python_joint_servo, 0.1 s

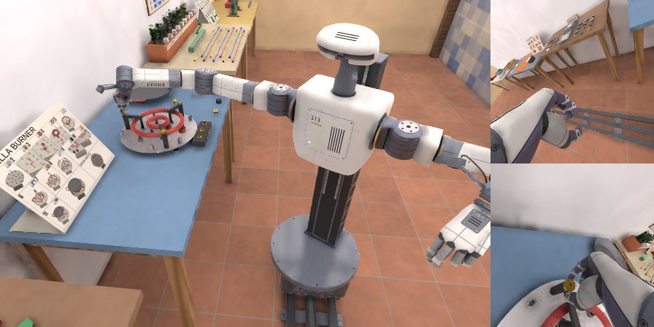R joints 89 86 -78 47 49 -82 64, 330 -886 115, 0 1 -100, -25 -97 -1, 9, tips 12 29 124, 18 64 125, 7 43 71, -10 40 63, -21 39 56. L joints 81 95 -53 116 102 -78 5, 420 410 223, 0 -1 -100, -94 34 0, 25, tips 15 -27 124, 24 -67 126, 7 -67 126, -10 -40 66, -21 -40 60. Torso joints 564. Base. Camera 1008 308 819, -62 -47 -63, -59 80 -1
right.servo_j([1.551, 1.505, -1.355, 0.818, 0.857, -1.433, 1.122])
right.gripper.move(0.009)
right.move_thumb(0.012, 0.029, 0.124)
right.move_index(0.018, 0.064, 0.125)
right.move_middle(0.007, 0.043, 0.071)
right.move_ring(-0.010, 0.040, 0.063)
right.move_little(-0.021, 0.039, 0.056)
left.servo_j([1.419, 1.659, -0.922, 2.033, 1.776, -1.361, 0.085])
left.gripper.move(0.025)
left.move_thumb(0.015, -0.027, 0.124)
left.move_index(0.024, -0.067, 0.126)
left.move_middle(0.007, -0.067, 0.126)
left.move_ring(-0.010, -0.040, 0.066)
left.move_little(-0.021, -0.040, 0.060)
torso.move(0.564)
base.move(0.000, 0.000, 0.000)

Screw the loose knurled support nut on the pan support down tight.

right.servo_j([1.552, 1.505, -1.354, 0.818, 0.856, -1.434, 1.122])
right.gripper.move(0.000)
right.move_thumb(0.017, 0.028, 0.124)
right.move_index(0.015, 0.065, 0.125)
right.move_ring(-0.010, 0.040, 0.062)
right.move_little(-0.021, 0.039, 0.057)
left.move_thumb(0.015, -0.026, 0.125)
left.move_little(-0.022, -0.040, 0.059)
